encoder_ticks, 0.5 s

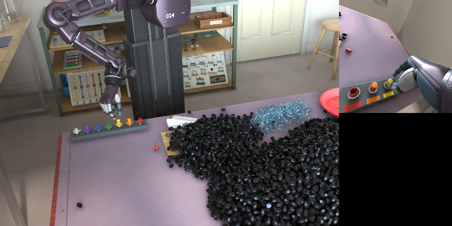R joints 68 90 -135 133 -10 -71 156, 267 -375 69, 25 10 -96, 49 -87 4, 10, tips 12 24 105, 12 55 105, 6 37 62, -8 34 55, -18 33 49. Torso joints 663. Base. Camera 1402 -781 733, -76 42 -49, 52 85 -7
2825,3067,511,3562,1935,1245,3817,10,12,24,105,12,55,105,6,37,62,-8,34,55,-18,33,49,663,0,0,2048

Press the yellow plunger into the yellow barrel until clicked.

2808,3141,547,3546,1869,1414,3577,10,12,24,105,13,55,105,6,37,63,-8,34,55,-18,33,49,663,0,0,2048
